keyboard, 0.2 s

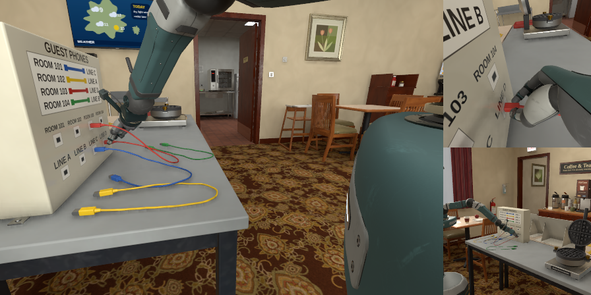R -386 174 692, -73 69 -3, 2 7 100, 0, tips 9 40 122, 15 62 126, 7 45 62. Base. Camera 1023, 0 28 96, 100 0 0

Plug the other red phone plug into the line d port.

> d1 w1 z2 thumb -1 -7 2 index -1 9 1
